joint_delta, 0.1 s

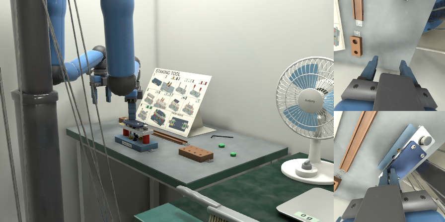R joints -49 2 99 0 -101 92, 320 66 112, 0 0 -100, -67 -74 0, 9. L joints 24 -14 120 0 -106 -114, 323 321 142, 0 0 -100, -100 0 0, 63. Torso joints 808. Base. Camera -602 -1268 511, 62 75 -23, 77 -64 0

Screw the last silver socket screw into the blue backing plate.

R500500500500501775491 B500500500
